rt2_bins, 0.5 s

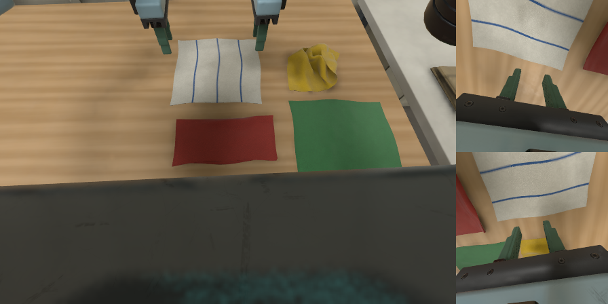R 639 -103 942, 0 -1 -100, 100 1 0, 40. L 637 127 943, 0 0 -100, -100 -2 0, 40. Base. Head -3 66. Camera 170 -2 1302, 41 -2 -91, -5 -100 0

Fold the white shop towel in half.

0 128 128 128 128 128 128 162 128 128 128 128 128 128 162 147 130 128 128 128
